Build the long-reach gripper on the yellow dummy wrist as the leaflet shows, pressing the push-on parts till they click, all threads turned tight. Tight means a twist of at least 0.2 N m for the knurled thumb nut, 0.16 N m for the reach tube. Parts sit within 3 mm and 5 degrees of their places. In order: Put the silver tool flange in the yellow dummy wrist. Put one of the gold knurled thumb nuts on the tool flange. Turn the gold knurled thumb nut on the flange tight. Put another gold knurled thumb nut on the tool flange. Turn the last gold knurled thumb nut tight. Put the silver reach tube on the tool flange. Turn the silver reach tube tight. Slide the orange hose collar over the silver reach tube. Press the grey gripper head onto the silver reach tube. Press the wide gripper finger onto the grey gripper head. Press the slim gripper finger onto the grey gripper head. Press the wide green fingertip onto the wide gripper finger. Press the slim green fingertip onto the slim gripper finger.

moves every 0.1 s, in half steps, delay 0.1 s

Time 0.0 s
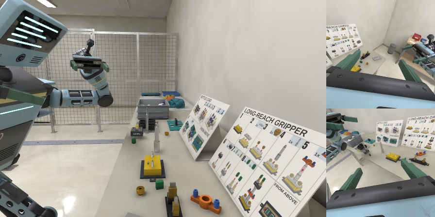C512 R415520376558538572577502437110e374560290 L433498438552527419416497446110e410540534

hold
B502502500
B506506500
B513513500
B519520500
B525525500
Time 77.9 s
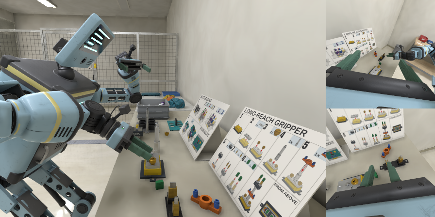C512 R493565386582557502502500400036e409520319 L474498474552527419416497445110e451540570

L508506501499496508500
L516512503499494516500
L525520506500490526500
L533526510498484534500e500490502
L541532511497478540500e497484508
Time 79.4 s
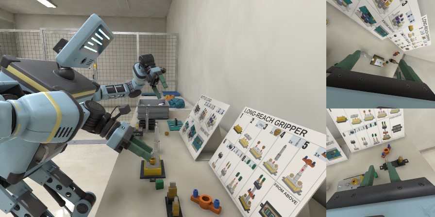C512 R493565386582557501502500400036e409520319 L505532498541583463545446428110e450530572

L527554578501424551500e495484505
L521548579502424547500e495482503
L513542577503424541500e495480505
L507538576506428536500e493484507
L504534572507432532500e497490504
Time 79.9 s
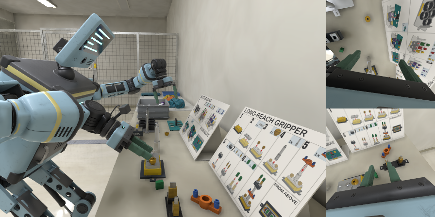C512 R493565386582557501502500400036e409520319 L510545519520597486595478480110e448525574

L501522565508438526500e497488504
Re500498500 L498522560508444522500e495488503
L497516552507452517500e495486503
L494512544507460515500e495492503
L497508532506470511500e498496502
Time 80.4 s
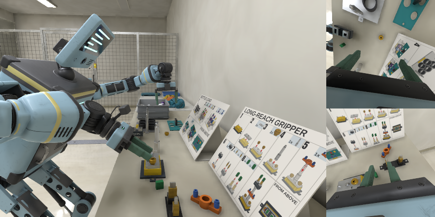C512 R493565386582557501502500400036e409520319 L509550533505600497597496525110e447523575

L496506522505478507500e500498500
L498504512503488505500e498500502
Le498496500
L500500500500500500500
hold
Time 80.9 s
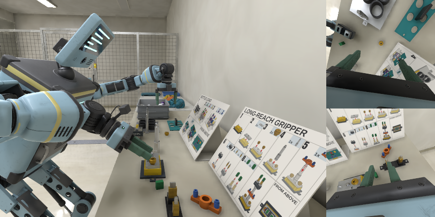C512 R493565386582557501502500400036e409519319 L508551537500600500592500538110e447522575

hold
L500512500500500500494
L500526500500500500480
L500546500e494512509
L500564500500500500485
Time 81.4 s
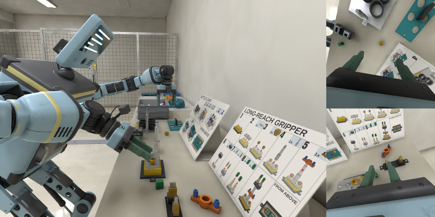C512 R493565386582557501502500400036e409520319 L508556537500600500592500538090e446523576

L500580500
L500588500498500500490
L500588500
L500586500500500500497
L500582500
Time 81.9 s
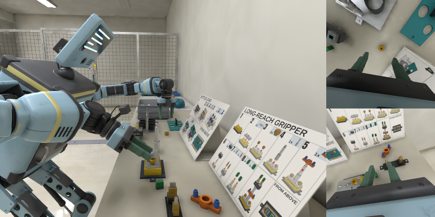C512 R493565386582557502502500400036e409520319 L508576537500600500592500538064e444531578

L500574500
L500554500
L500532500
L500514500
hold
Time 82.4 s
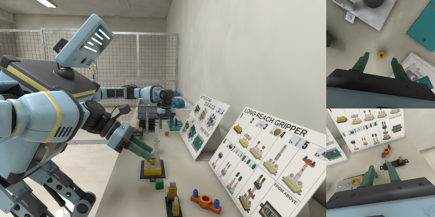C512 R493565386582557501502500400036e409520319 L508591537500600500592500538064e444537579

hold
hold
L502506498
L505514497498500500490
L507524497
L507532497500500500486e505504495
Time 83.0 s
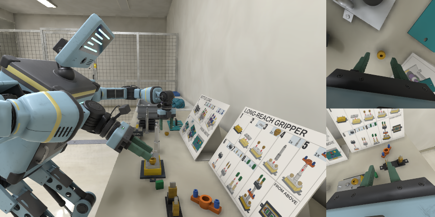C512 R493565386582557501502500400036e409520319 L509594537500600499592500538054e444539578

L505534497
L502528498
L500520500
L500512500
L500506500
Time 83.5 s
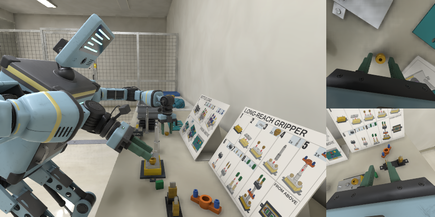C512 R493565386582557501502500400036e409520319 L510600537500600500592500538046e445540578

L500502500500500500497
L500500500500500500497
L500500500500500500460
L500500500500500500460
L500500500500500500471
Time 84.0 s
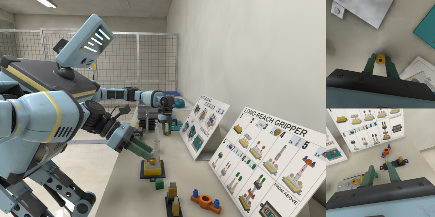C512 R493565386582557501502500400036e409520319 L510601537500600500592500538026e445540578

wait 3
L500492500
L500484500
L501472492500496500500
L505464481500490500500
L511462461500482500500
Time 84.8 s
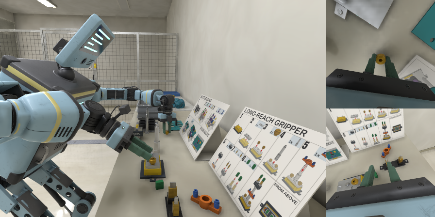C512 R493565386582557501502500400036e409520319 L510598536500600500592500539026e445539577

L516464444500474500500
L518466432500470500500
L521468426500466500500
L521470424500464500500
L520472422500464500500
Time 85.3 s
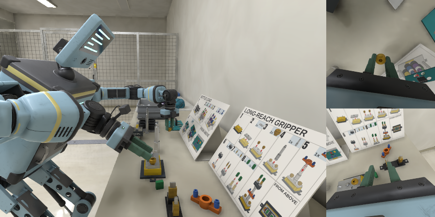C512 R493565386582557501502500400036e409520319 L515587519500600499578501563026e455536565

L516472420500466498500
L510474419500466498500
L499480415500464500500
L489484411500464500500e522486445
L481486408500466500500
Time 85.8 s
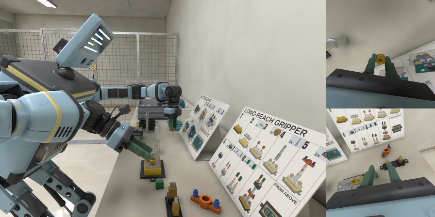C512 R493565386582557501502500400036e409520319 L517581500500600500556500583026e462534552

L477486407500466500500
L476490406500464500500
L477490407500464500500
L477490407500464500500
L476490406500464500500
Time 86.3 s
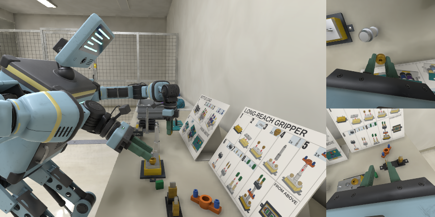C512 R493565386582557501502500400036e409519319 L512578472500600500523500597026e467531532

L469492409500466500500
L460498416500468500500
L444508425500472500500
L432516436500476500500
L426520447500480500500
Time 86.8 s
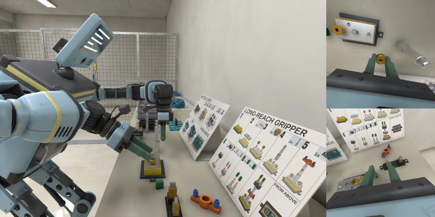C512 R493565386582557501502500400036e409519319 L502578451500600500496500600026e468531520

L431520456500482500500
L447516466500486500500
L467510480500492500500
L483504491
L494502497
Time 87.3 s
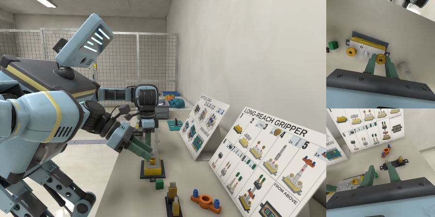C512 R493565386582557501502500400036e409519319 L487582440501600500481500598026e468534514

L500500500500500502500
hold
L502500500
L510500500
L520502501
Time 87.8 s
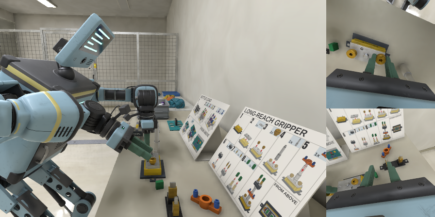C512 R493565386582557501502500400036e409519319 L487582440500600500481500598026e468534514

L526506500
L528510501498498500500
L520512501
L508510501
L502508500
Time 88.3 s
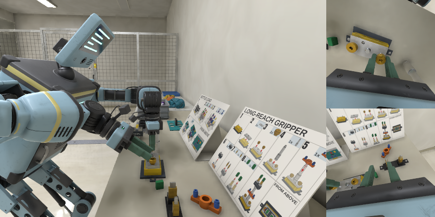C512 R493565386582557501502500400036e409519319 L493585440500600499481501598026e468535513

L500508500
L500512500
L500512500
L500510500
L500508500
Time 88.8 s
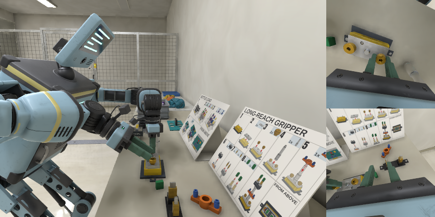C512 R493565386582557501502500400036e409519319 L493587440500600499481501598026e468536513

L500506500
hold
hold
L500506500500522500500
L500506500500548500500
L500506500500576500500
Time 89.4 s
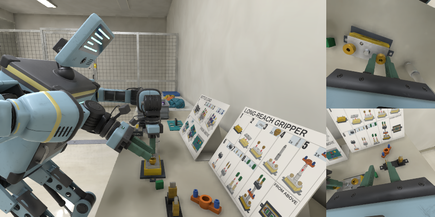C512 R493565386582557501502500400036e409519319 L493588440500600499486501599026e468537513

L500506500500598500500
L500506500500608500500
L500506500500610500500
L500506500500610500500
L500504500498610500500
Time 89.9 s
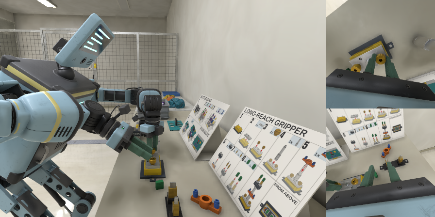C512 R493565386582557501502500400036e409519319 L493588440500600500573500568026e468536513

L500504500498608500500
L500504500500608500500
L500504500500610500500
L500504500500610500500
L502504500498610500500
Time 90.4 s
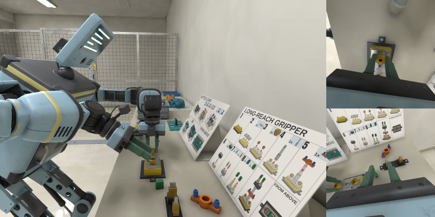C512 R493565386582557501502500400036e409519319 L492588440500600500597500476026e468536513

L502504500498610500500
L502504500500610500500
L502504500500610500500
L502504500498608500500
L502504500498608500500
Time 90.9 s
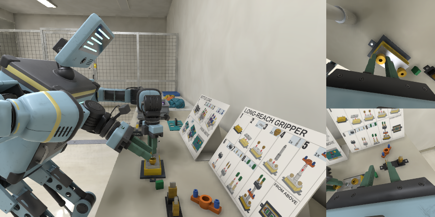C512 R493565386582557501502500400036e409519319 L492588440499600500532500405026e468535513

L502502500498610500500
L502502500498610500500
L502502500498610500500
L502502500498606500500
L502502498498586500500
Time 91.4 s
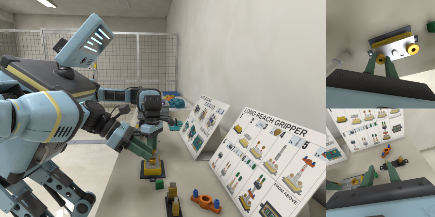C512 R493565386582557501502500400036e409519319 L492588440500600500437500422026e468535513

L502502498500562500500
L502502498500534500500
hold
hold
L502502498500500500511
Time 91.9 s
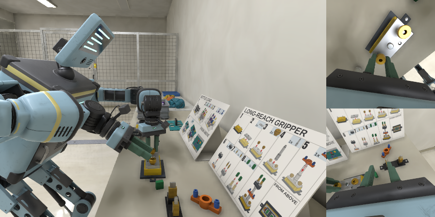C512 R493565386582557501502500400036e409519319 L492588440500600500412500452026e468535513

hold
hold
L498500500
L498500500498496500500
L500500500500478500500
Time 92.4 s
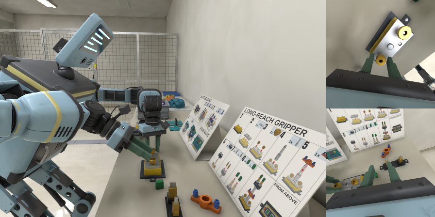C512 R493565386582557501502500400036e409519319 L493588440500600500413500452037e468535513

L500500502500454500500
L500500500500426500500e499494504
L500500500500406500500
L500500500502396500500
L500502500502394502500
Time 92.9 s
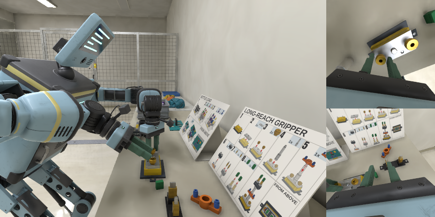C512 R493565386582557501502500400036e409519319 L493588440500600500447500415037e468535513

L500500500500394500500
L500500500500394500500
L500500500500394500500
L500500500500394500500
L500500500500394500500
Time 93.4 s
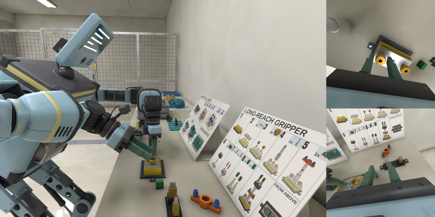C512 R493565386582557501502500400036e409519319 L493588440500600500541500409037e468535513

L500500500500394500500
L500500500502394500500
L500498500502394500500
L500500500500394500500
L500500500500394500500e502496502
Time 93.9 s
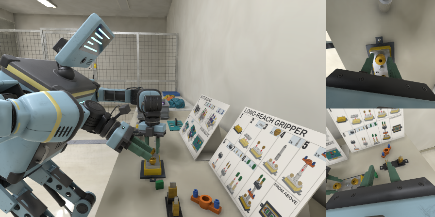C512 R493565386582557501502500400036e409519319 L493588440500600500599500484037e468536513

L500500500500394500500
L500498500500394500500
L500498500500394500500
L500502500502394500500
L500502500502394500500
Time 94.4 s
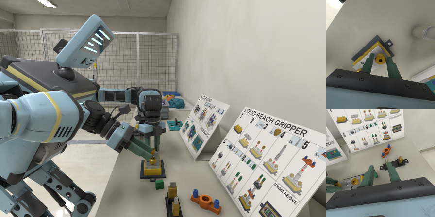C512 R493565386582557502502500400036e409520319 L493588440500600499568501573037e468536513

L500500500500394500500
L500500500500394500500
L500500500500394500500
L500500500500394500500
L500500500502394502500
